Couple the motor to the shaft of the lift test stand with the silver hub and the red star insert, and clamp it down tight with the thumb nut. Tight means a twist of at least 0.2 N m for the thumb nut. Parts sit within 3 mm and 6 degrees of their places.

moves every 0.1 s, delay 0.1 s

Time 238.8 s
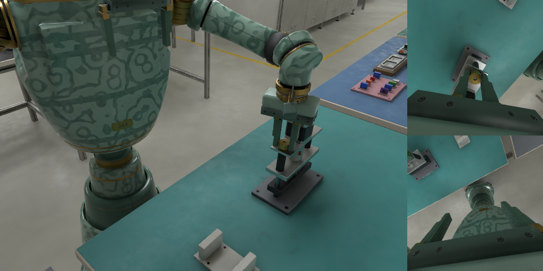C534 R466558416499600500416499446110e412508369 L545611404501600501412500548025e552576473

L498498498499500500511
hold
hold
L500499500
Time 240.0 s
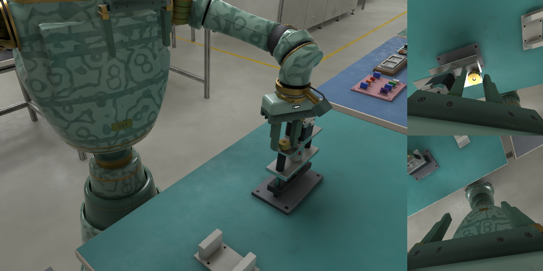C534 R466558416499600500416499446110e412508369 L545611404500600501411501454036e555569474

L499499500499448500500
L499499500500447500500
L500499500500447499500
L500499501499448499500
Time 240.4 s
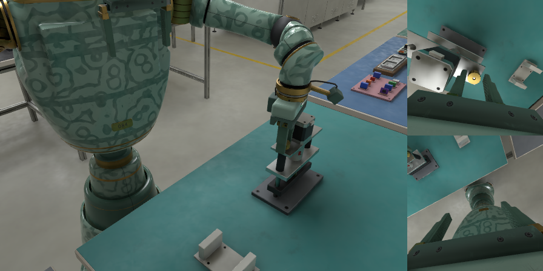C534 R466558416499600500416499446110e412508369 L545611404500600501469501405036e557563474

L500500501499448500500
L500500501500447500500
L500499500500447500500
L499499500499448500500
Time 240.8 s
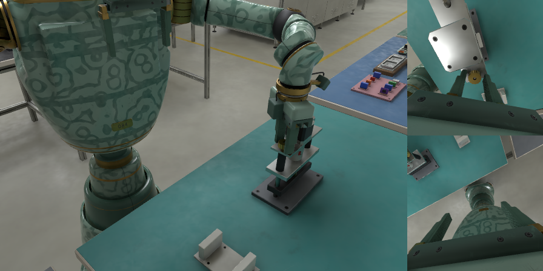C534 R466558416499600500416499446110e412508369 L545611404501600501545501411036e557559475

L499500501499448500500
L500500501500448500500
L500499500500447500500
L499499500500447500500
